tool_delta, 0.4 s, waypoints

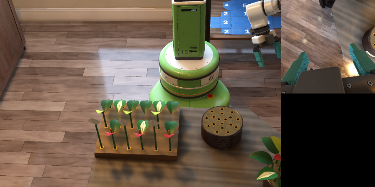R 467 1289 1454, 28 84 -47, -85 0 -52, 94. Base. Camera 2351, -6 71 71, 100 8 0

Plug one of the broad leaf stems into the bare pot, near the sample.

B509443492
